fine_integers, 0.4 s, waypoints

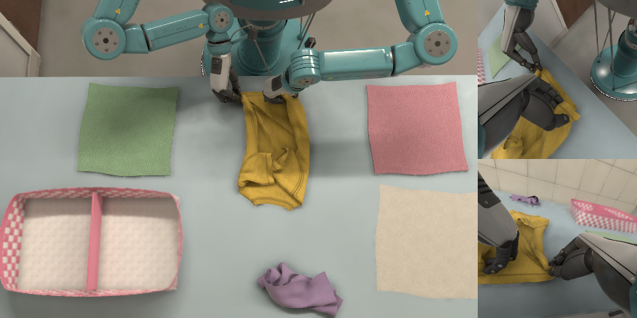R 381 -82 803, 22 41 -88, 91 -42 3, 0, tips 14 40 125, 22 50 126, 4 48 125. L 382 54 809, -1 38 -92, -1 92 38, 26, tips 15 -26 124, 21 -69 126, 4 -65 125. Base. Camera 856 -67 2042, -23 -1 -97, -1 100 0
38114,-8229,80259,-23913,-15395,-6203,0,1391,4004,12505,2153,4978,12551,448,4785,12453,38247,5357,80910,204,-30773,-6101,2586,1522,-2595,12411,2104,-6886,12578,435,-6478,12508,0,0,0

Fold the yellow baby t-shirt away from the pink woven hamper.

38086,-8212,80242,-23911,-15397,-6204,0,1902,7400,10776,1839,2686,11413,499,3896,11944,38259,4823,81188,206,-30777,-6101,3492,1522,-2196,12411,2111,-7134,12573,435,-7178,12508,0,3,1
